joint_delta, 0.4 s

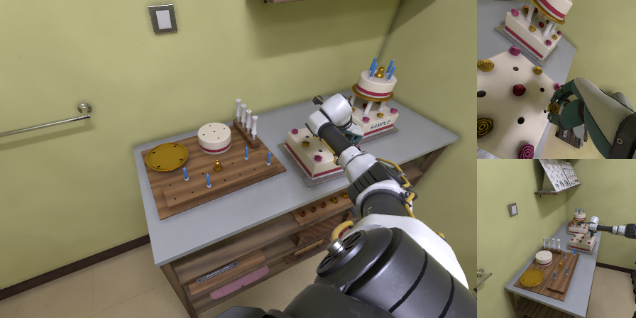R joints 15 58 56 18 -79 82, 302 -785 147, -1 -1 -100, -27 -96 1, 19, tips 16 29 125, 24 64 125, 6 63 125, -10 43 56, -22 42 51. Torso joints 451. Base. Head -41 44. Camera 53 -61 717, 54 -47 -70, -66 -76 0

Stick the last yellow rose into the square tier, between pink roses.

R508487482487514498485t501514496i499492498m500494498r500500500l500500500 B500500500 E500500
